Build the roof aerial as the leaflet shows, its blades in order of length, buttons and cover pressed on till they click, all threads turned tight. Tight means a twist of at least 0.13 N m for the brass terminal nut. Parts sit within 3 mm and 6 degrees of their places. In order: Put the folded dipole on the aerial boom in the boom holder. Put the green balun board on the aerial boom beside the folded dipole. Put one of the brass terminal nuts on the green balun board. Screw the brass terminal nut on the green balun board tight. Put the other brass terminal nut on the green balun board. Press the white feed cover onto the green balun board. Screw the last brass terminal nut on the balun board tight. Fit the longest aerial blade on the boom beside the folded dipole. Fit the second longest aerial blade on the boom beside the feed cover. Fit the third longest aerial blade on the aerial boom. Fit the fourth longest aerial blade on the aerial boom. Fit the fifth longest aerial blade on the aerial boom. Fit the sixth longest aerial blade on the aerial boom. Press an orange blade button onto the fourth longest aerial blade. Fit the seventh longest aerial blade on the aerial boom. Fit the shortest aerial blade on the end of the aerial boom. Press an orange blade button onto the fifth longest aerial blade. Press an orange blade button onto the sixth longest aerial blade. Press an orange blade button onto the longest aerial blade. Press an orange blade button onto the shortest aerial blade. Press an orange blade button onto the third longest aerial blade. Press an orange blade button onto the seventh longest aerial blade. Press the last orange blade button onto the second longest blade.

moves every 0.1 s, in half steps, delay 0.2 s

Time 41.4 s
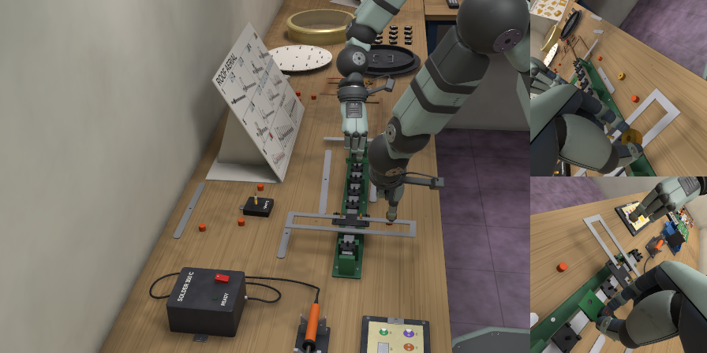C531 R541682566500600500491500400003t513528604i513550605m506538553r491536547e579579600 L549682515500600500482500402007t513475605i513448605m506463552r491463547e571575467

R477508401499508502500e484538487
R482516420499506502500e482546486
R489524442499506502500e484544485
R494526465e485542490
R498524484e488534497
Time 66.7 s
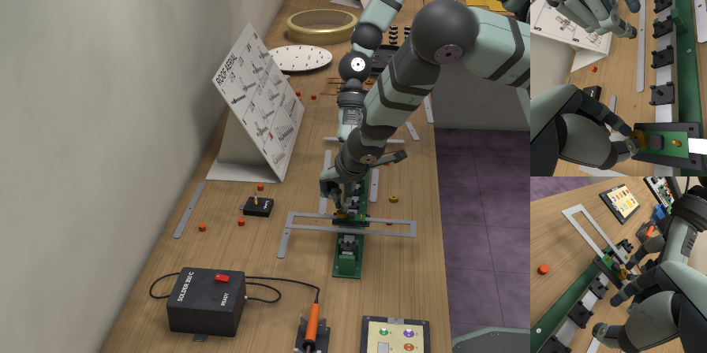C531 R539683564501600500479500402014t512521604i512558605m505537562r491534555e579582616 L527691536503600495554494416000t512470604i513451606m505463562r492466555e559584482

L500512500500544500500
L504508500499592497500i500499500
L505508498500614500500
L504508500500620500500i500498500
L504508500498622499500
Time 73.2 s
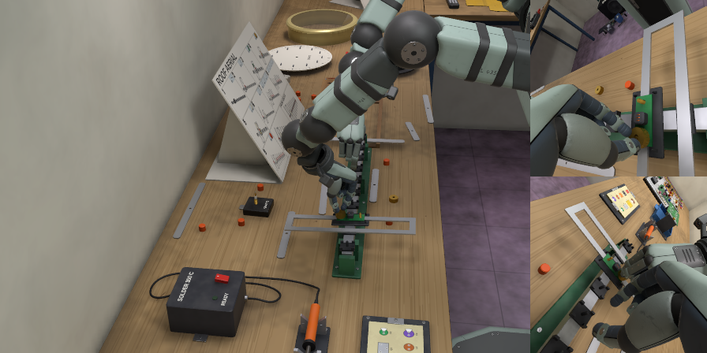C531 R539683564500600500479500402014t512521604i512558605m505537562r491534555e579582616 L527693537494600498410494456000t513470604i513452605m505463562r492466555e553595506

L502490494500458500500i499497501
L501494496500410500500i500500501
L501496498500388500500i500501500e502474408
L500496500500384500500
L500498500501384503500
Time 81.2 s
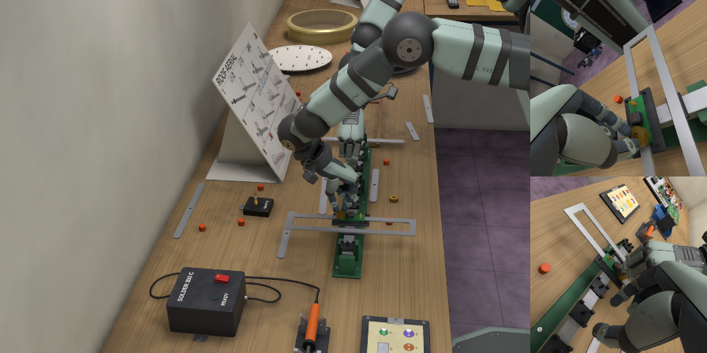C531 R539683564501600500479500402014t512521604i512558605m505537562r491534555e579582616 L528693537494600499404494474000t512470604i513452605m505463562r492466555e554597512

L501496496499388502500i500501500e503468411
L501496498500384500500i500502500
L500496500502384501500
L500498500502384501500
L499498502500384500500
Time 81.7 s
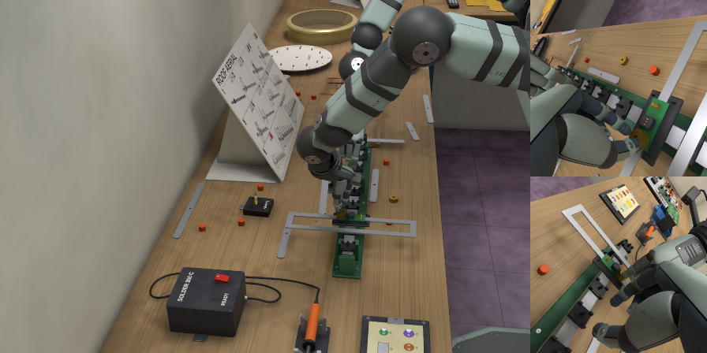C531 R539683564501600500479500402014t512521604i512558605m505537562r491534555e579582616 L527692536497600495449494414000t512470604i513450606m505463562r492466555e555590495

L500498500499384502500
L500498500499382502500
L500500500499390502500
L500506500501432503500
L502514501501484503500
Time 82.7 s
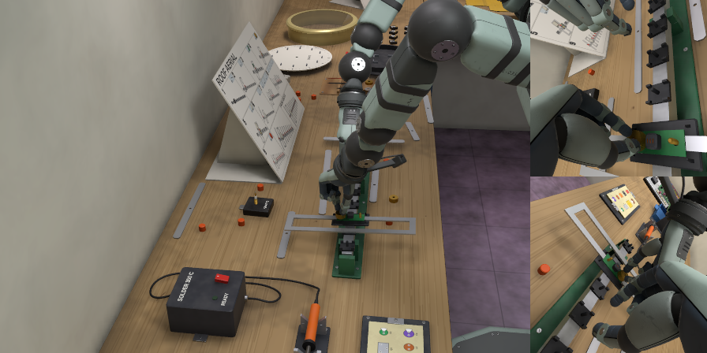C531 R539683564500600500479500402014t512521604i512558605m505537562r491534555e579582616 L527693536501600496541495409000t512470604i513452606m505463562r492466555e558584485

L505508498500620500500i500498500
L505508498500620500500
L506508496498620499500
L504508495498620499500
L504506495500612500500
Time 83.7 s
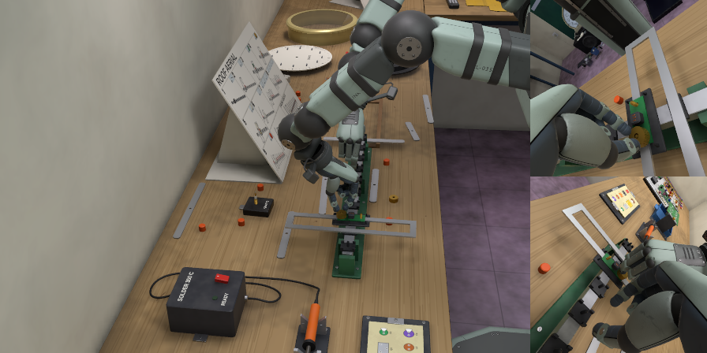C531 R539683564501600500479500402014t512521604i512558605m505537562r491534555e579582616 L528693537494600498404494473000t512470604i513451605m505463562r492466555e554597513

L500496500500384500500
L500496500499384502500
L500498500499384502500
L500498500501384503500
L500498500501384503500
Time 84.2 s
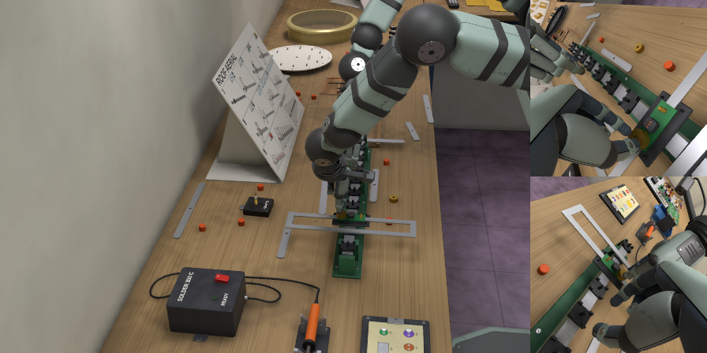C531 R539683564501600500479500402014t512521604i512558605m505537562r491534555e579582616 L527692536499600494480494402000t512470604i513451605m505463562r492466555e556588492

L500498500499382502500
L500498500500392500500e501490513
L500498500501434503500
L500498500501476503500
hold
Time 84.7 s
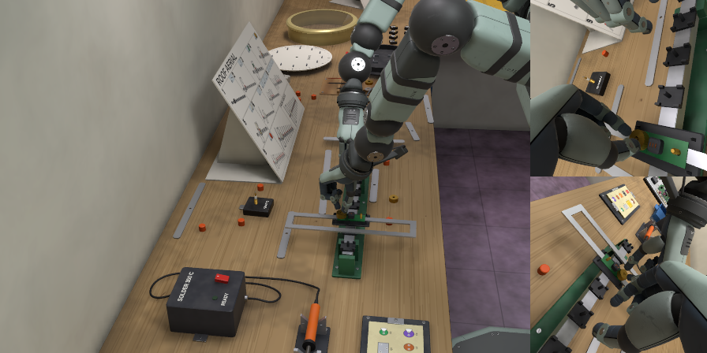C531 R539683564501600500479500402014t512521604i512558605m505537562r491534555e579582616 L527692536504600497573495432000t512470604i513451605m505463562r492466555e559582486

hold
L504508501
L504516501500508500500
L502514501498548499500
L504508500498592499500
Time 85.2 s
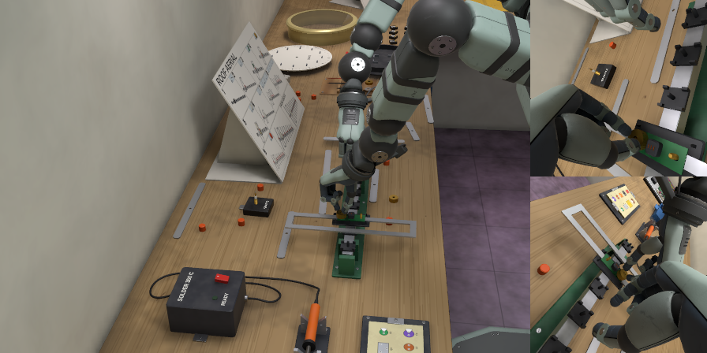C531 R539683564501600500479500402014t512521604i512558605m505537562r491534555e579582616 L527692536503600497576496435000t512470604i513451605m505463562r492466555e559583487

L504508500499614497500
L504508500499620497500i500499501
L505508498500620500500
L505508498500620500500i499497501
L505508498498620499500
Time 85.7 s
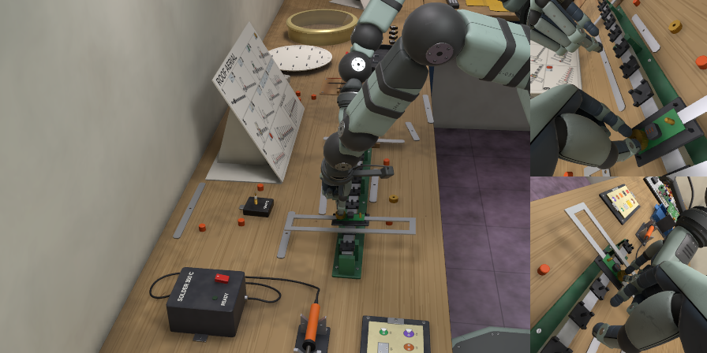C531 R539683564500600500479500402014t512521604i512558605m505537562r491534555e578582616 L527693536499600495498495400000t513470605i514453605m505463562r492466555e557587488

L506508496498618499500
L506508496498620499500i499496501
L506508496498610499500
L505500498498570499500i499496501
L505492498500518500500
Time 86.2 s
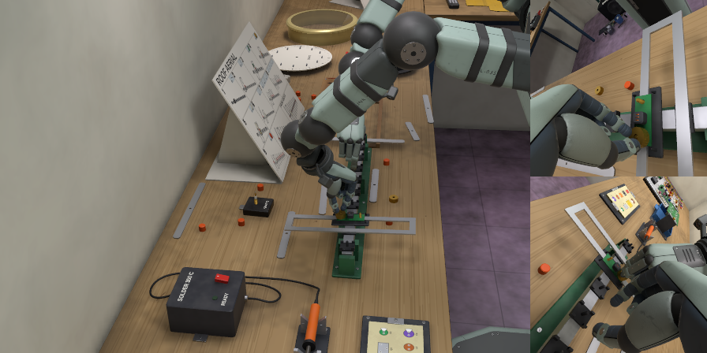C531 R539683564500600500479500402014t512521604i512558605m505537562r491534555e579582616 L527693537495600498415495448000t512470604i513452605m505463562r492466555e553596506

L503492497499458502500
L501494496499408502500i500500499
L501496498500388500500i500502499e503470415
L503496499500384500500
L500498500500384500500
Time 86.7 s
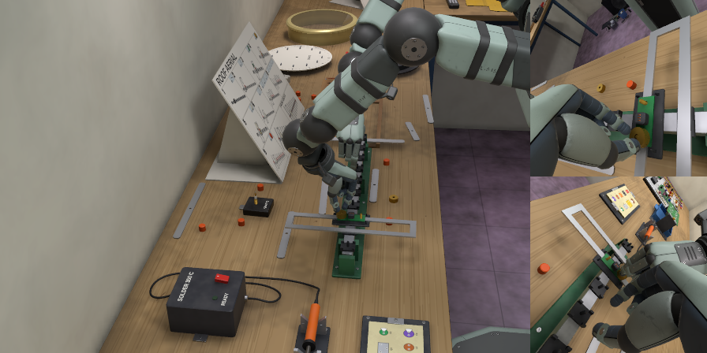C531 R539683564501600500479500402014t512521604i512558605m505537562r491534555e579582616 L527692536495600496424494435000t512470604i513450605m505463562r492466555e554594506

L500498500499384502500
L500498500499386502500e517478446
L500498500501384503500
L500498500501384503500
L500500500499390502500
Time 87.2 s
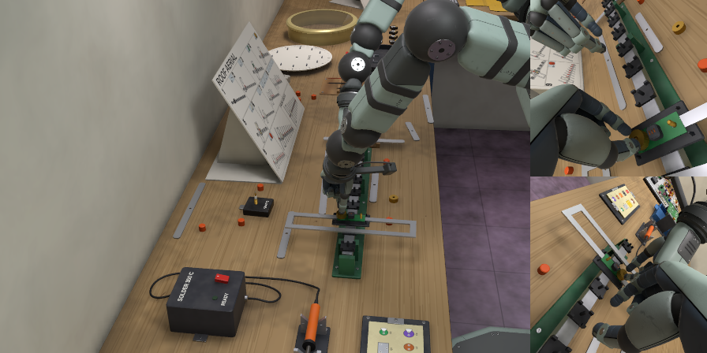C531 R539683564501600500479500402014t512521604i512558605m505537562r491534555e579582616 L527692536501600494523494403000t512470604i513451605m505463562r492466555e558585487

L500506500499432502500
L501514503502484501500
L502512501500544500500
L503508499498592499500
L504508500500614500500t501501500
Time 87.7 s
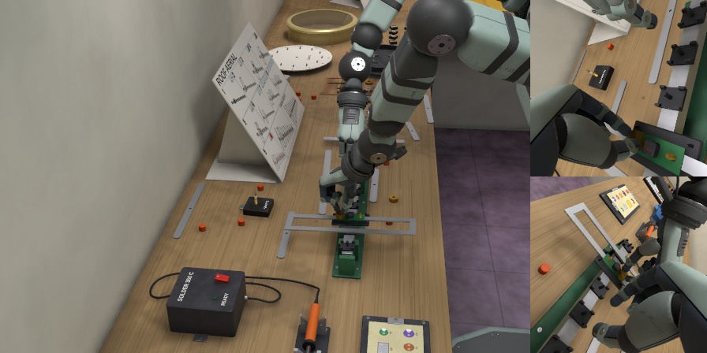C531 R539683564501600500479500402014t512521604i512558605m505537562r491534555e579582616 L527693536503600497575496434000t512470604i513452605m505463562r492466555e558583488

L504508500501620498500i500499501
L503508499498620499500
L503508497498620499500
L505508498500622500500t499499500
L506508496500620500500i499497501
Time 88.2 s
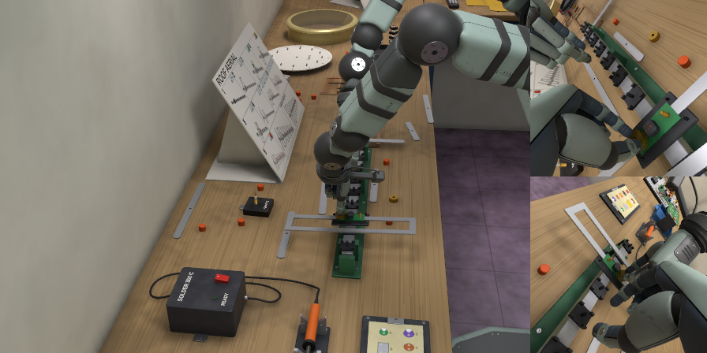C531 R539683564500600500479500402014t512521604i512558605m505537562r491534555e579582616 L527693537498600495476495403000t513471604i514453605m505463562r492466555e556588491

L504508495498620499500i499496502
L504506495498614499500
L504500495498572499500i499496501
L504494495500520500500i499494501
L503492497500458500500i499494501
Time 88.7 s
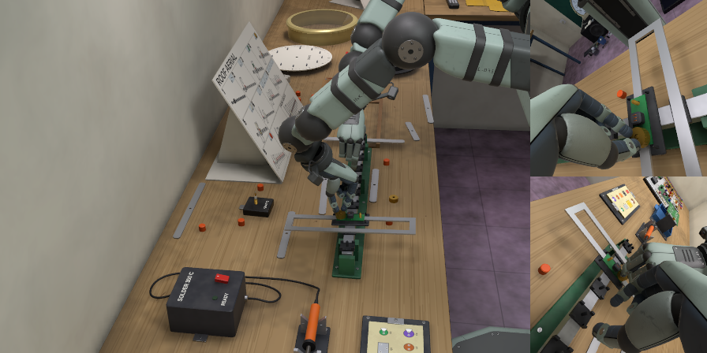C531 R539683564500600500479500402014t512521604i512558605m505537562r491534555e579582616 L528693537494600499404494471000t513470604i513453606m505463562r492466555e553597511

L501494496500410500500i500498500
L501496496501388503500i500502499e501468415
L503496499501386503500
L500496500500386500500i500502499
L499498502500384500500
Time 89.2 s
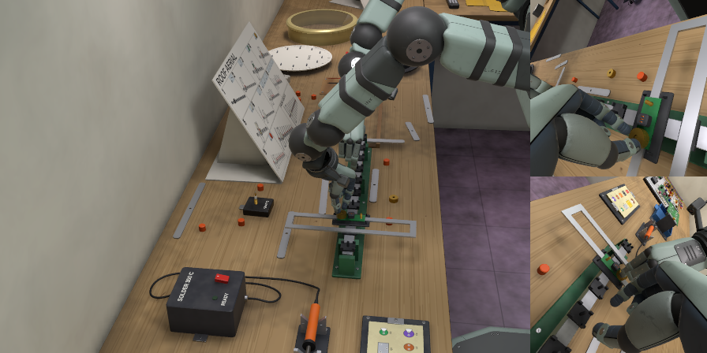C531 R539683564501600500479500402014t512521604i512558605m505537562r491534555e579582616 L528692536496600496440494420001t513470604i513450606m505463562r492466555e554592501

L499498502500384500500i500501500e516478448
L500498500499384502500
L500498500499384502500
L500500500501390503500
L500506500501430503500
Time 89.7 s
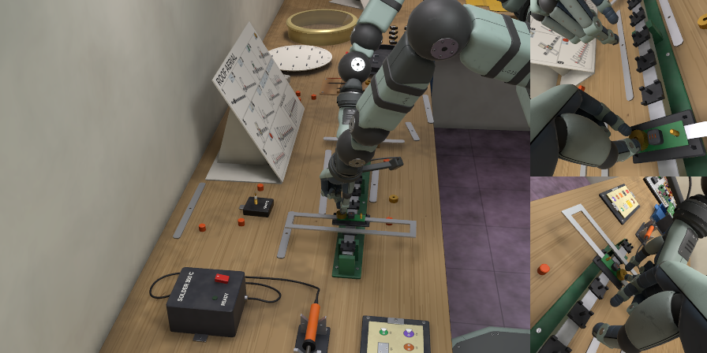C531 R539683564501600500479500402014t512521604i512558605m505537562r491534555e579582616 L528692536503600495543494410000t513470605i513451606m505463562r492466555e558584486

L500514500499484502500
L500514500500544500500
L504510500499592497500
L505508498498616499500
L505508498500622500500i500498501
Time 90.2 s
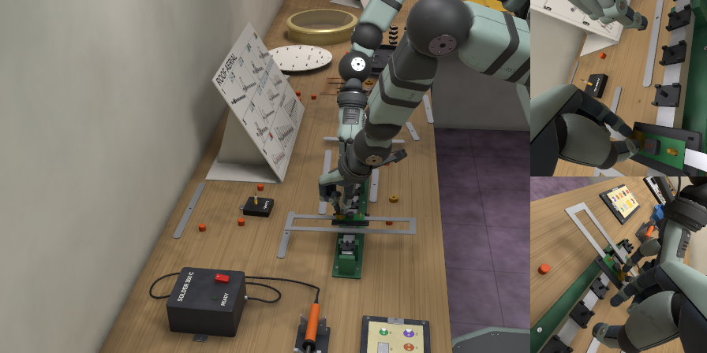C531 R539683564500600500479500402014t512521604i512558605m505537562r491534555e579582616 L527693536502600496560495420000t512470605i513453605m505463562r492466555e558583487

L504508500500620500500
L505508498498620499500
L505508498498620499500i499496501
L506508496498618499500
L506508496498620499500i499495501
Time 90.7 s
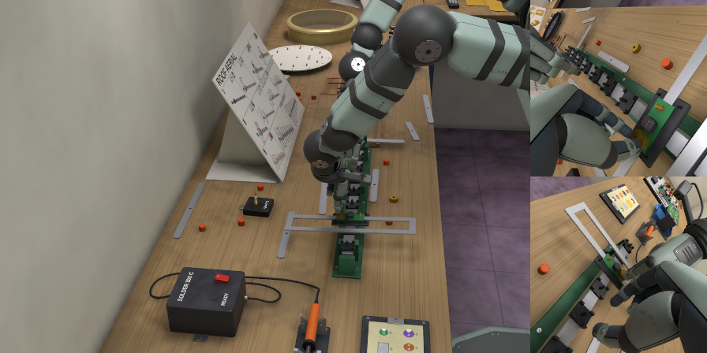C531 R539683564500600500479500402014t512521604i512558605m505537562r491534555e579582616 L527693537496600496455494411000t513470605i514454605m505463562r492466555e555589494

L506508496498614499500
L506500496500574500500i499495501
L504492495500520500500
L502492494500458500500i499495501
L501494496500410500500i500499500
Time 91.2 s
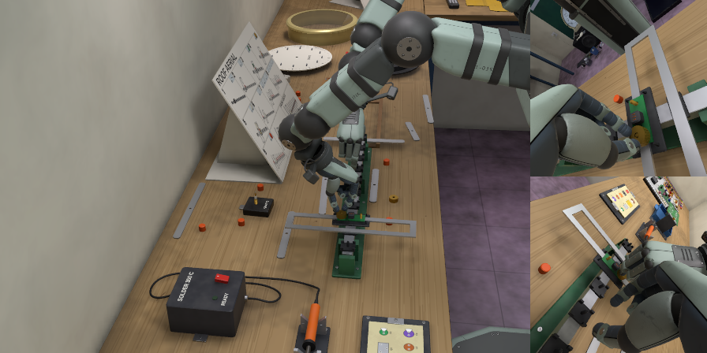C531 R539683564501600500479500402014t512521604i512558605m505537562r491534555e579582616 L528693537494600499404494474000t513470605i513451605m505463562r492466555e554597513

L501496498502388501500i500502500e501470410
L500496500500384500500
L500496500500384500500
L500498500500384500500
L500498500499386502500
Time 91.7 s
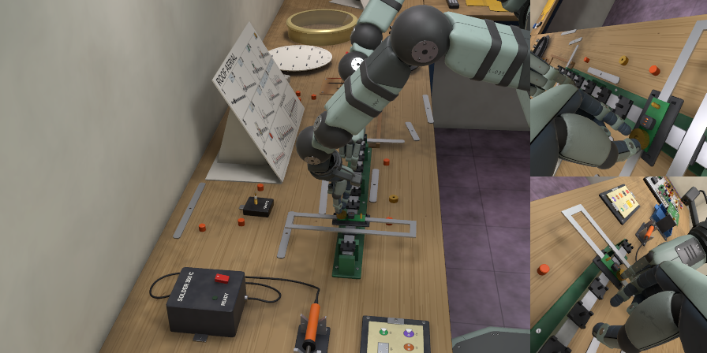C531 R539683564501600500479500402014t512521604i512558605m505537562r491534555e579582616 L527692536498600495459494409001t513470604i513450606m505463562r492466555e555590496

L500498500499384502500
L500498500499384502500
L501498498501390503500
L500496500501432503500
L499498502
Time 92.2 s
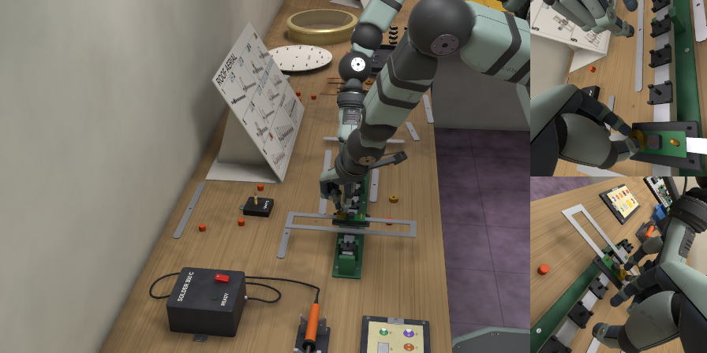C531 R539683564501600500479500402014t512521604i512558605m505537562r491534555e579582616 L528692536503600495553494416000t513470604i513451606m505463562r492466555e559583486

L499500502499496502500
L500500500
hold
hold
L504508501
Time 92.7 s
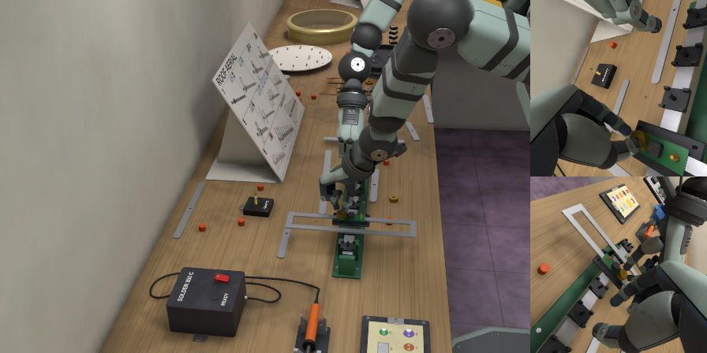C531 R539683564501600500479500402014t512521604i512558605m505537562r491534555e579582616 L527692536503600497576495436000t513470604i513451606m505463562r492466555e559581489

L504516500500508500500
L502512501501548498500e494524478
L503508499499592497500i500501499e493526474
L503506497500616500500
L503506499500620500500
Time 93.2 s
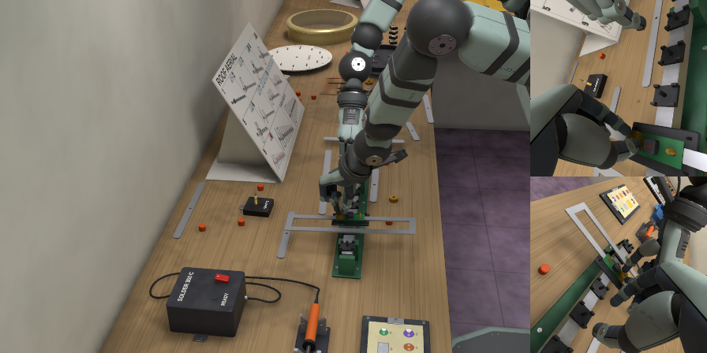C531 R539683564500600500479500402014t512521604i512558605m505537562r491534555e579582616 L527693536503600496566495425000t512470604i513450606m505463562r492466555e558583487

L503506499500618500500
L504506500498618499500
L504506500498620499500t496500500i500501500
L504506500500620500500
L505506498500620500500
